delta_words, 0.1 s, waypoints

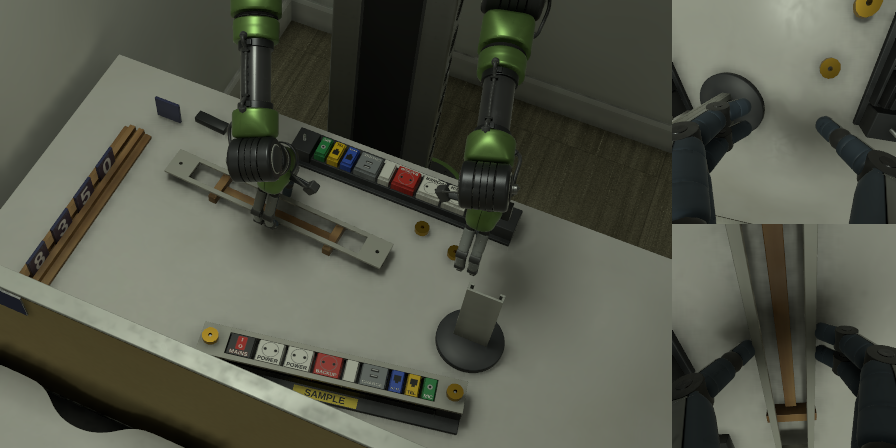R -49 1509 1018, 0 100 0, -45 0 -89, 53, tips 0 -35 145, 12 35 147, -12 35 146. L 293 1430 881, -3 99 -15, 41 15 90, 60, tips 0 39 145, 12 -38 147, -12 -38 147. Base. Camera 1543, 3 84 54, 100 -4 0

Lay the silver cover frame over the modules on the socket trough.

R right 30 up 50 away 10 tipaway 0 close 15t500515497i500487498m500487498 L away 1 tipaway 0 open 1t500500500i500500500m500499500 B500500500
